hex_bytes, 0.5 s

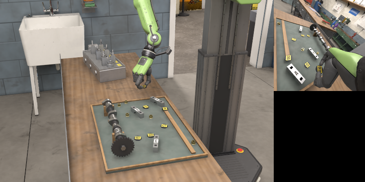R 22 616 1331, 0 100 1, -60 1 -80, 13, tips 17 26 107, 18 65 108, 6 44 66, -10 42 58. Base. Camera 1562, -1 43 90, 100 1 0

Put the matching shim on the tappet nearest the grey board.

7F77F58247FA7FC7ECE5F800800800800800800800800800800800800800800800
